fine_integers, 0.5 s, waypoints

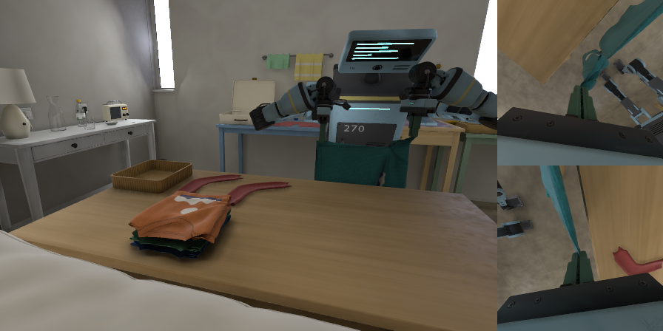R 434 -186 148, 21 -1 -98, 98 0 21, 2. L 437 134 189, 5 0 -100, -85 -52 -4, 2. Base. Camera 1579 -133 354, -92 -29 -27, -30 95 0
43381,-18582,14842,21103,21011,2191,234,43660,13360,18945,-27205,15232,-664,190,0,0,0

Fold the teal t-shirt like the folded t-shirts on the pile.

43846,-18673,11893,21415,21302,1670,348,44140,13280,15629,-27609,14704,-295,239,-2,0,0
